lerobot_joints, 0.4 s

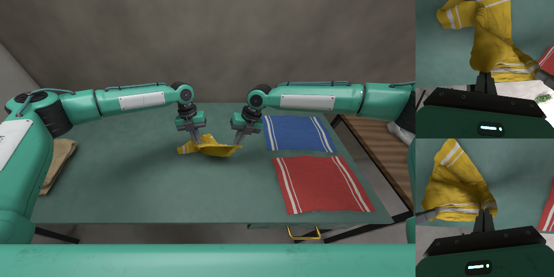R joints 91 37 -108 99 102 -65 56, 563 -123 971, -12 24 -96, 0 -97 -24, 2. L joints 82 26 -96 88 104 -77 56, 564 42 968, -28 -23 -93, -1 -97 24, 3. Torso joints 717. Base. Head 0 50. Camera 131 0 1505, 64 0 -77, 0 -100 0
{"right_j1.pos": 91.3, "right_j2.pos": 37.1, "right_j3.pos": -107.6, "right_j4.pos": 99.0, "right_j5.pos": 102.2, "right_j6.pos": -64.6, "right_j7.pos": 56.2, "right_grip.pos": 2, "left_j1.pos": 82.2, "left_j2.pos": 25.7, "left_j3.pos": -95.7, "left_j4.pos": 87.7, "left_j5.pos": 104.2, "left_j6.pos": -76.9, "left_j7.pos": 56.1, "left_grip.pos": 2, "t1.pos": 717.3, "forward.pos": 0.0, "left.pos": 0.0, "turn_left.pos": 0.0, "pan.pos": -0.1, "tilt.pos": 50.0}

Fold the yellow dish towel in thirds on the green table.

{"right_j1.pos": 89.0, "right_j2.pos": 38.7, "right_j3.pos": -110.1, "right_j4.pos": 104.5, "right_j5.pos": 96.6, "right_j6.pos": -60.2, "right_j7.pos": 60.9, "right_grip.pos": 0, "left_j1.pos": 79.8, "left_j2.pos": 27.9, "left_j3.pos": -97.7, "left_j4.pos": 94.8, "left_j5.pos": 98.8, "left_j6.pos": -72.0, "left_j7.pos": 61.0, "left_grip.pos": 3, "t1.pos": 716.6, "forward.pos": -0.1, "left.pos": 0.0, "turn_left.pos": 0.0, "pan.pos": -0.1, "tilt.pos": 50.1}
